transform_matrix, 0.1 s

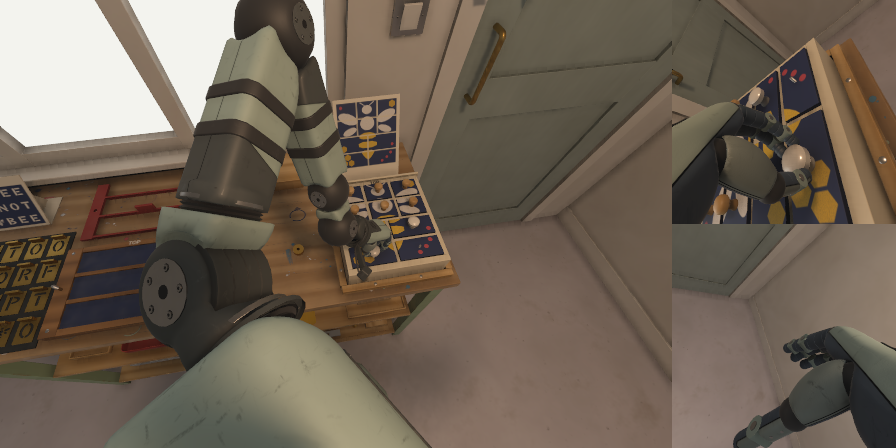R 430 -356 359, 0 0 -100, 100 0 0, 81, tips 13 -10 103, 18 89 104, 3 90 105, -11 90 102. L 373 209 103, -1 -1 -100, -99 15 1, 21, tips 13 -23 104, 21 -56 105, 5 -57 105, -9 -36 47. Base. Head 47 58. Camera 101 51 713, 36 38 -85, 73 -69 0
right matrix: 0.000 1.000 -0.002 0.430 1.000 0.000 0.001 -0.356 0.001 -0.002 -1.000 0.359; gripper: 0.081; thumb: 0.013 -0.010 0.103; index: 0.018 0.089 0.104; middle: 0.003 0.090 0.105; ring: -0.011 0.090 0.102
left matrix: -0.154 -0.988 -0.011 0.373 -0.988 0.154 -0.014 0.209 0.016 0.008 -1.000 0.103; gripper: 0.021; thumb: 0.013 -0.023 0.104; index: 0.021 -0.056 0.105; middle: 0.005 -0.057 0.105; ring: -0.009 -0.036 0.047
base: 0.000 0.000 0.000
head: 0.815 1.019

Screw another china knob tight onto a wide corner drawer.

right matrix: 0.000 1.000 -0.001 0.429 1.000 0.000 0.001 -0.356 0.001 -0.001 -1.000 0.359
left matrix: -0.579 -0.815 0.000 0.373 -0.815 0.579 0.013 0.211 -0.010 0.007 -1.000 0.102; gripper: 0.006; thumb: 0.014 -0.037 0.100; index: 0.019 -0.049 0.103; middle: 0.005 -0.051 0.103
head: 0.814 1.018
